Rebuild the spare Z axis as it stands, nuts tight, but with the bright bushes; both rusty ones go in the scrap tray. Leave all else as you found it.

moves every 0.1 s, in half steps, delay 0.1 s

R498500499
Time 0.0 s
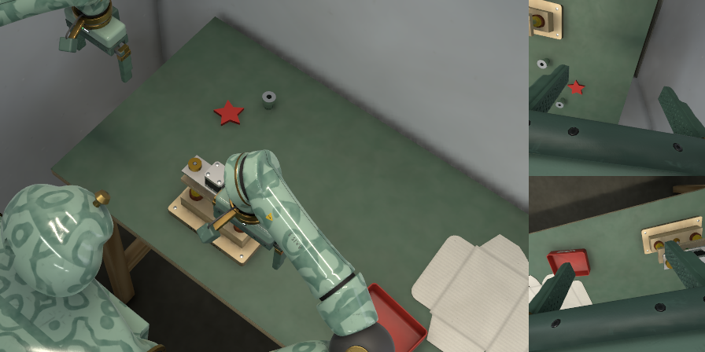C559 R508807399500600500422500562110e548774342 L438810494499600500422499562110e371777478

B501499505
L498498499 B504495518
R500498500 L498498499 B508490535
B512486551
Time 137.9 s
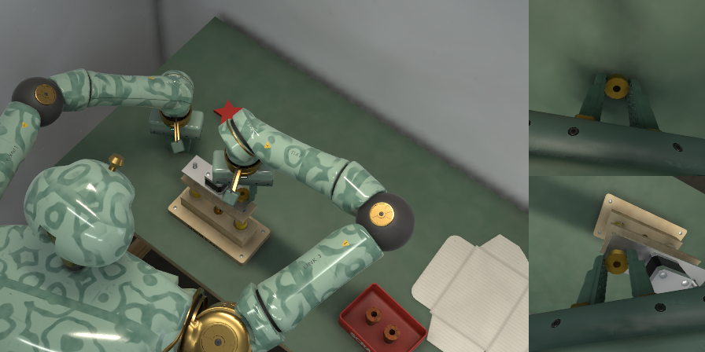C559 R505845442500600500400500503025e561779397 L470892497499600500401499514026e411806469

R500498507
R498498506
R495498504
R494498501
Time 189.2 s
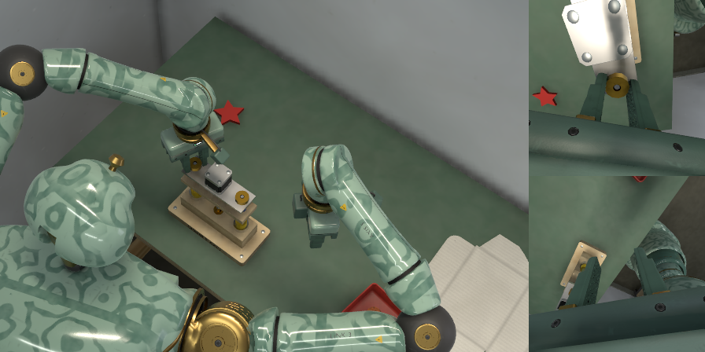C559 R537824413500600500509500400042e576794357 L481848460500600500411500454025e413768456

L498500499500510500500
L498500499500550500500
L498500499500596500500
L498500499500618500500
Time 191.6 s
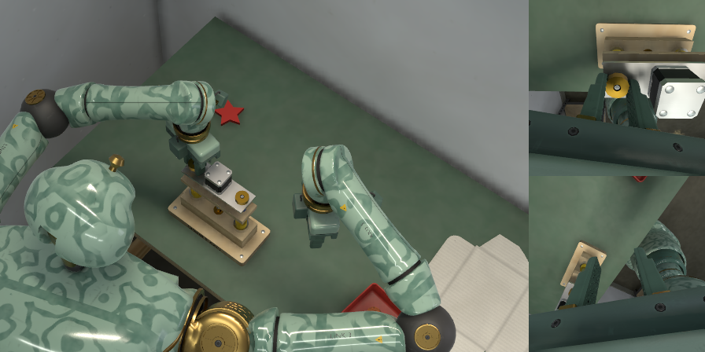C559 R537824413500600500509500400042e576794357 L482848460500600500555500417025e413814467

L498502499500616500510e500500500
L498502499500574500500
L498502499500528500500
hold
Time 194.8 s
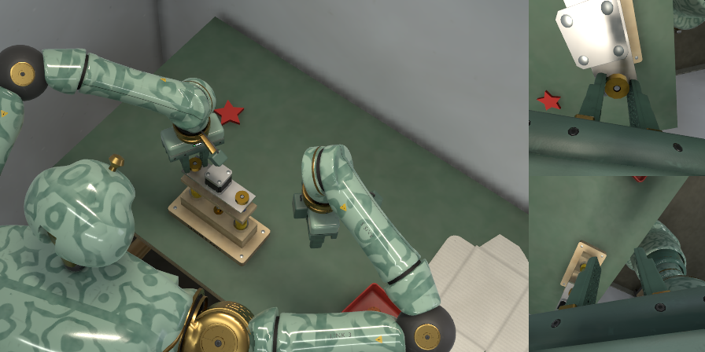C559 R537824413500600500509500400042e576794357 L481848460500600500411500455027e413768456

L500498500500508500500
L498498499500550500500
L498498499500596500500
L498500499500618500500
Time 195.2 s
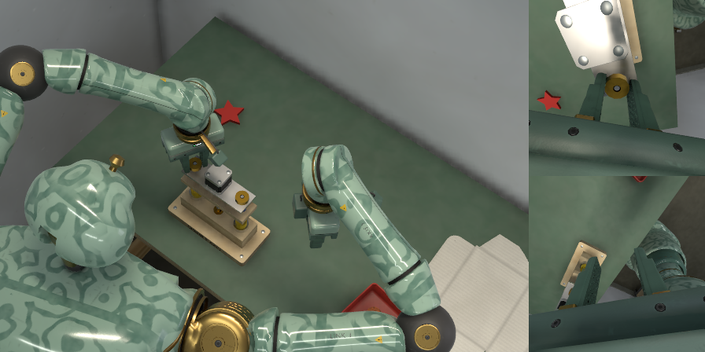C559 R538824413500600500509500400042e576794357 L481848460500600500403500477027e412772459

L498500499502622501500
L498500499502622501500
L498500499500622503500
L497500498500624503500
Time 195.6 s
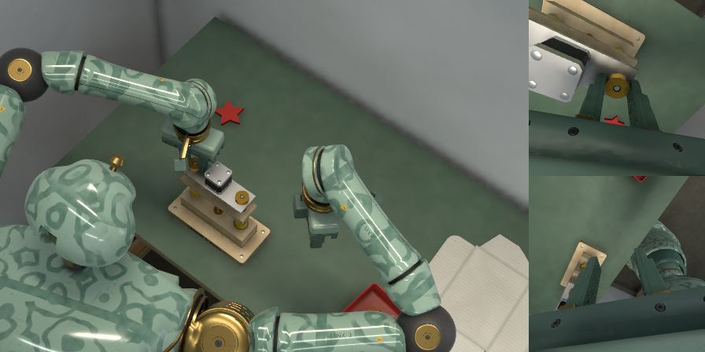C559 R538824413500600500509500400042e576794357 L482848460500600500421500561027e410783465

L496500499500624503500
L496500499500624503500
L496500499502622501500
L496500499500622500500
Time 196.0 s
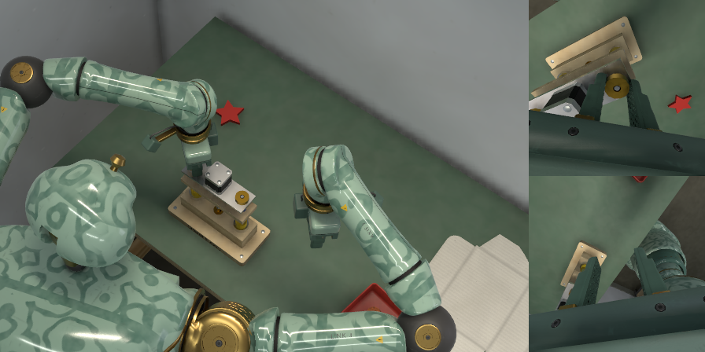C559 R538824413500600500509500400042e576794357 L482848460500600500499500600027e409793468

L496502499502624501500
L496502499502624501500
L496502499502622501500
L496502499502622501500e508550499
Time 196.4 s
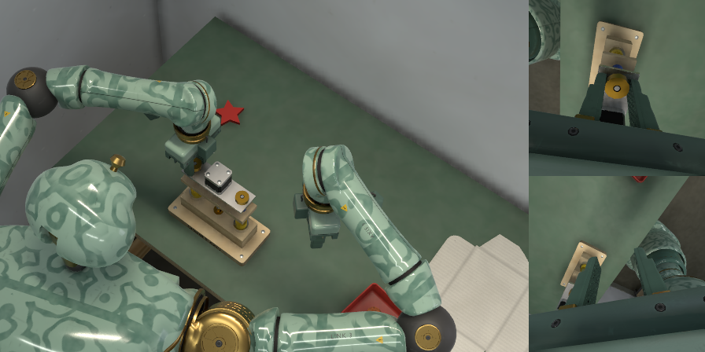C559 R538824413500600500509500400042e576794357 L482848460500600500577500564027e410802469

L496502499502624501500
L496502499502624501500
L496502499500624500500e512548494
L496502499499624502500e509536494
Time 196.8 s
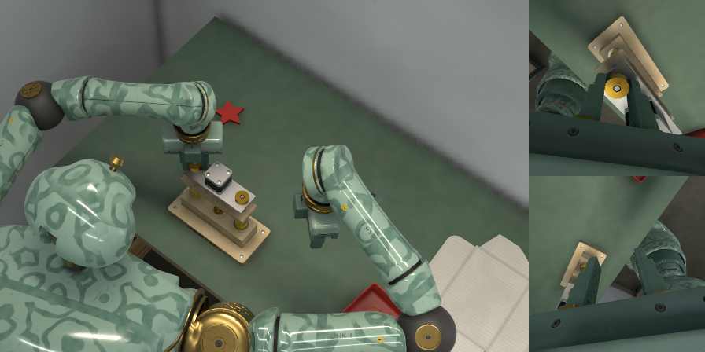C559 R538824413500600500509500400042e576794357 L482848460500600500598500480027e412812468

L496502499502622501500e504516498
L496502499502622501500e500504500
L496502499500622503500e500500500
L496502499500624503500e500498500
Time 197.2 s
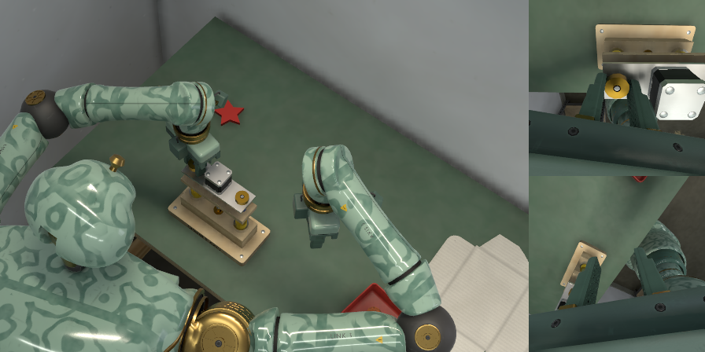C559 R538824413500600500509500400042e576794357 L482848460501600500555500417027e413815468

L497502498500616503500e500496500
L497502498502574501500
L498502499500530500500
hold
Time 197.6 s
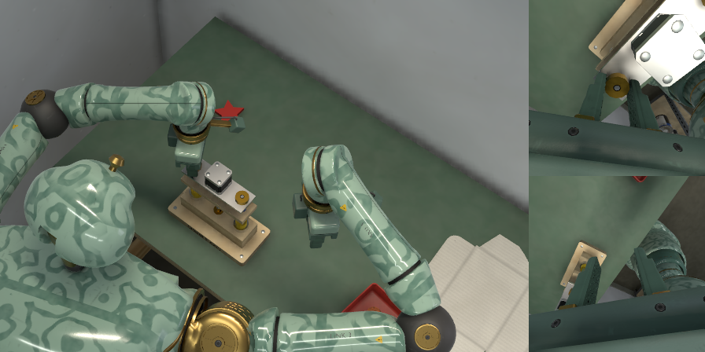C559 R537824413500600500509500400042e576794357 L481848460500600501482501402026e413815467

hold
L500502497500498500510
L500502497500498500509
hold
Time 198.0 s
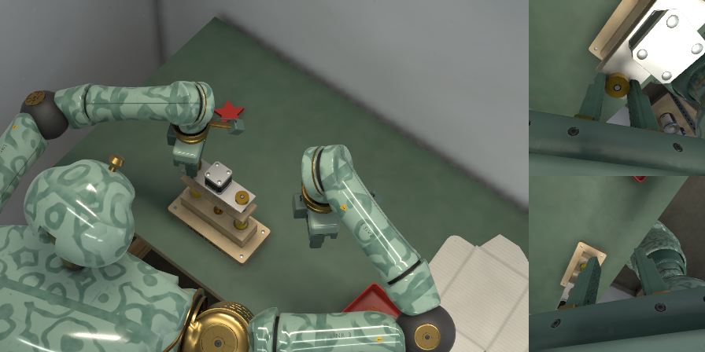C559 R537824413500600500509500400042e576794357 L481848460501600500481500402036e413815467

hold
L500500497500492500500
L500500497500452500500
L500500500500406500500
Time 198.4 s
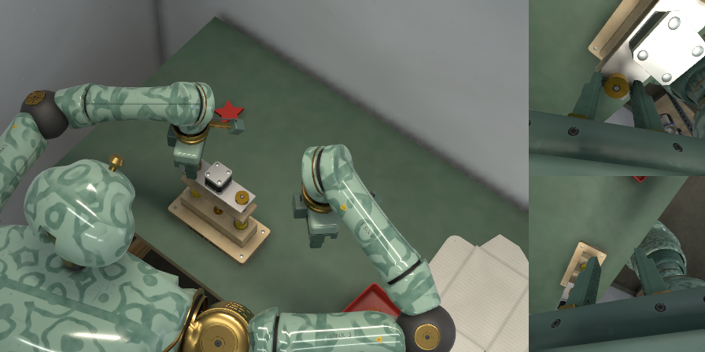C559 R537824413500600500509500400042e576794357 L481848460500600500494500400035e412813468

L500500500500382500500
L503498500500378500500
L503498500500378500500
L500498500500386500465
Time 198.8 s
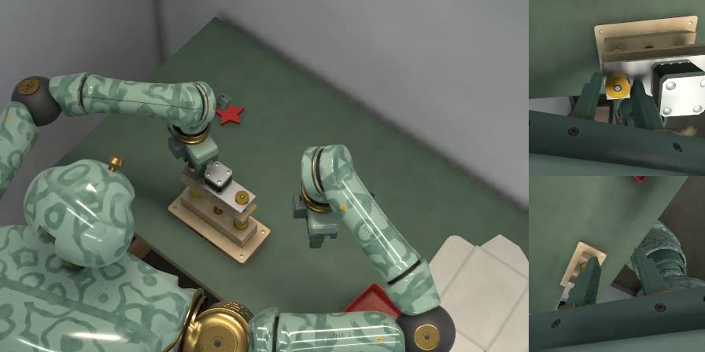C559 R537824413500600500509500400042e576794357 L482848460500600500573500431035e411803469

L497498500501426498500
hold
L497500500500496500500
hold
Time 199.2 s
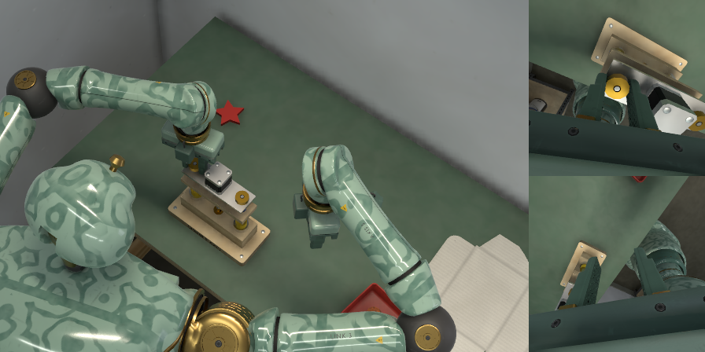C559 R538824413500600500509500400042e576794357 L482848460500600500591500459025e410799469

hold
L497500500500552500500
L497500500500602500500
L497500500500626500500
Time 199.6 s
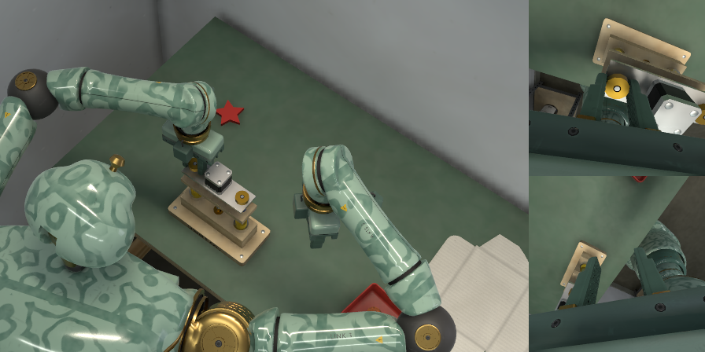C559 R538824413500600500509500400042e576794357 L482848460500600500573500432025e410802469

L497500500500620500500
L497500500500580500500
L500500500500534500500
L500500500
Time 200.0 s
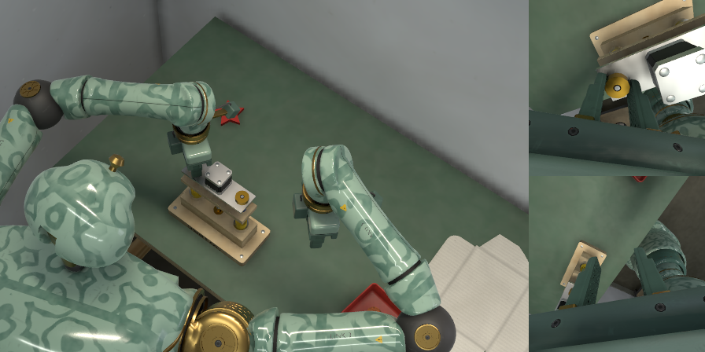C559 R537824413500600500509500400042e576794357 L481848460500600500526500403027e411808468

hold
L498500499500502500515
hold
hold
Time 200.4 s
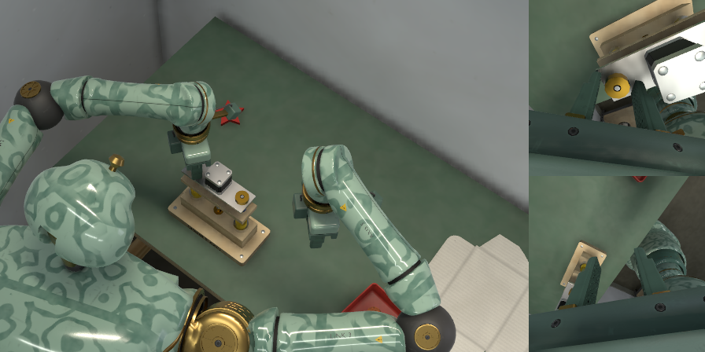C559 R537824413500600500509500400042e576794357 L481848460500600500525500403041e411809468

hold
L500496500
L500476500
L497452500
L481420508
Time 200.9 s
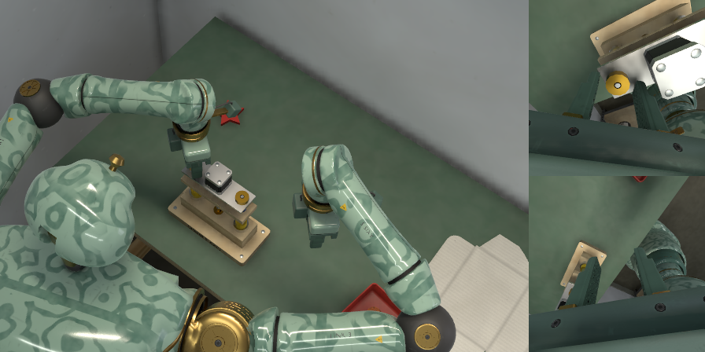C559 R537824413500600500509500400042e576794357 L481844460500600500525500403041e411805468

L462398521
L434402538
L418424549
L426448545
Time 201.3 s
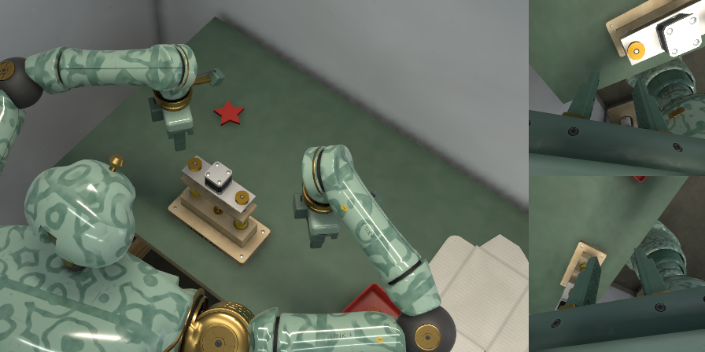C559 R537824413500600500509500400042e576794357 L469825467500600500525500403041e400791470

L449464532
L475482514
hold
hold
